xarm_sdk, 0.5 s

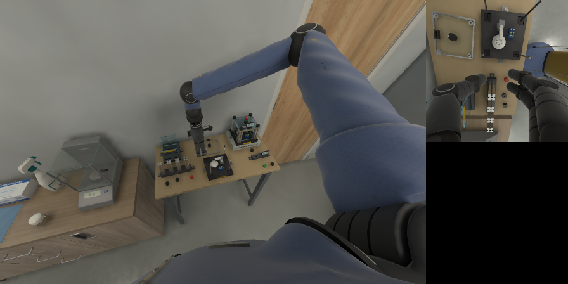R 670 -80 198, -6 -2 -100, -100 0 6, 43, tips 0 -34 176, 15 32 178, -15 32 178. Base. Head -14 48. Camera 135 -25 860, 64 -16 -75, -25 -97 0
arm.set_servo_cartesian([670.2, -79.7, 197.6, 176.7, -1.3, -89.9])
arm.set_gripper_position(238)
arm.move_thumb(0.0, -33.6, 176.4)
arm.move_index(15.2, 31.6, 178.4)
arm.move_middle(-15.2, 31.5, 177.8)
base.move(0.0, 0.0, 0.0)
head.move(-14.3, 48.0)

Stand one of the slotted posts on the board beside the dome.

arm.set_servo_cartesian([677.5, 12.5, 167.8, 176.8, 0.0, -89.9])
arm.set_gripper_position(239)
arm.move_index(15.2, 31.8, 178.4)
arm.move_middle(-15.2, 31.7, 177.8)
base.move(-0.1, 0.0, 0.0)
